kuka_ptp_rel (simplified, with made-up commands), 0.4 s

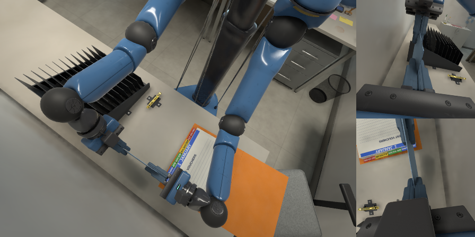R joints -19 74 34 30 -103 -74, 691 107 237, -12 47 -87, 98 20 -2, 5. L joints 21 43 67 83 -103 110, 670 209 224, 19 -96 -19, -98 -20 2, 4. Torso joints 607. Base. Camera 681 260 760, -34 -19 -92, -69 71 11

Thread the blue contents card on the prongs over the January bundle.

R: GRIP(0.3)
L: PTP_REL {A1 -0.01, A2 0.09, A3 -0.24, A4 -0.09, A5 -0.06, A6 -0.17}
L: GRIP(20.4)
